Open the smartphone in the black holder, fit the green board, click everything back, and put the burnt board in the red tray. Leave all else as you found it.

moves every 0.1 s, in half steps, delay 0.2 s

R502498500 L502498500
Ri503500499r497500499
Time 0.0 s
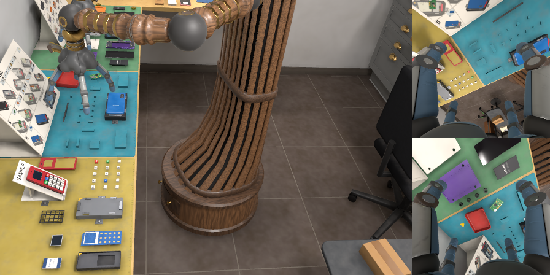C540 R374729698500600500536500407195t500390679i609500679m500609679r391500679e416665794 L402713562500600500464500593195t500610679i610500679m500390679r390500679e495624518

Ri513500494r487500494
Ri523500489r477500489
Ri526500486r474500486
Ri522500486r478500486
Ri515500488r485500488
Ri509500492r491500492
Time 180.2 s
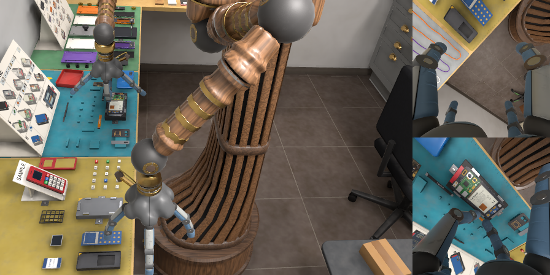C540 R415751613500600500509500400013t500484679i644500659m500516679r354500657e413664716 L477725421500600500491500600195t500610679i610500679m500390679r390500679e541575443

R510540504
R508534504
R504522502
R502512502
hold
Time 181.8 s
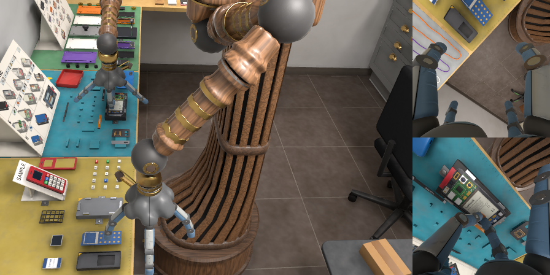C540 R418761614500600500509500400000t500491680i643500660m500510680r354500657e415670716 L477725421500600500491500600195t500610679i610500679m500390679r390500679e541575443

Ri492500506r508500506
Ri495500504r508500506
Ri498500501r508500506
R502500502r508500505
R502498502i500501500r508500505
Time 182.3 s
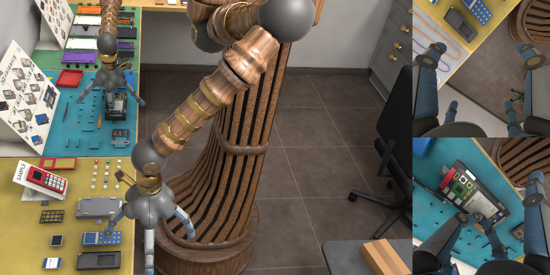C540 R418762614500600500509500400000t500491679i631500670m500511679r362500664e415670716 L477725421500600500491500600195t500610679i610500679m500390679r390500679e541575443

R502494502i502500499r508500505
R502486502r508500505e494488500
R502478502r508500504e494486502
R502476506e496484504
R503484520
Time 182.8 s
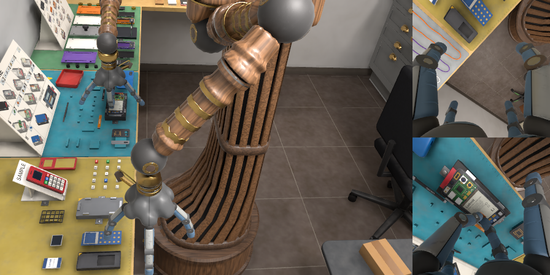C540 R418760614500600500509500400000t500491679i628500672m500511679r375500673e414669716 L477725421500600500491500600195t500610679i610500679m500390679r390500679e541575443

R503492536r504500501
R508498554
R508498566
R508498564498498500500
R508500556
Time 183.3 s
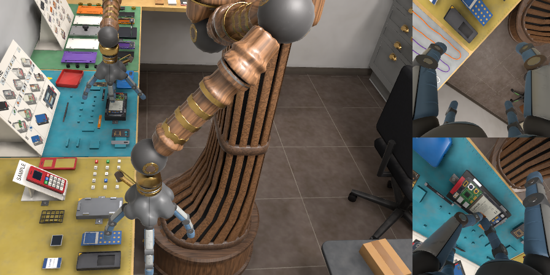C540 R418757621500600500509500400000t500491679i629500671m500511679r384500676e418665723 L477725421500600500491500600195t500610679i610500679m500390679r390500679e541575443

R505500542
R503500528502500500500
R502500516
hold
hold
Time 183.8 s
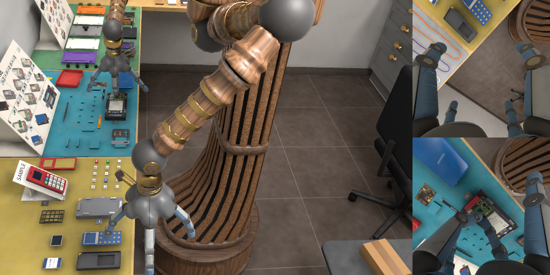C540 R419757634500600500510500400000t500491679i629500671m500511679r385500677e427660734 L477725421500600500491500600195t500610679i610500679m500390679r390500679e541575443

hold
hold
R502510502
R500520502
R500522502
R502518502
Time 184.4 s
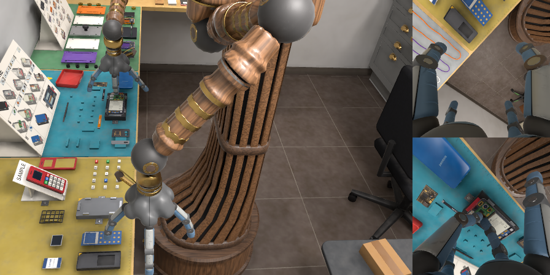C540 R419758634500600500509500400000t500491679i629500671m500511679r385500677e427661735 L477725421500600500491500600195t500610679i610500679m500390679r390500679e541575443

R502512502
R502508502
R502506502
R502508502
R502512502
